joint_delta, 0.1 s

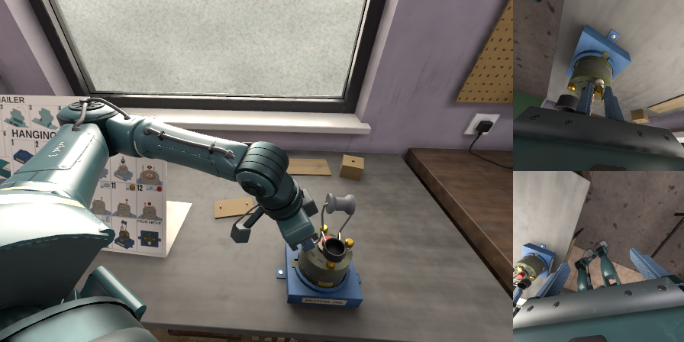R joints 107 65 -83 122 -71 105 -98, 351 -261 284, 1 0 -100, -37 -93 0, 110. L joints 85 55 -91 134 68 -69 41, 385 121 146, 32 -29 -90, 66 75 0, 21. Torso joints 436. Base. Camera 101 48 527, 66 44 -61, 55 -83 0

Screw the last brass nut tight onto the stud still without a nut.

R500500500500500500500500 L488423509520412360829500 B500500500
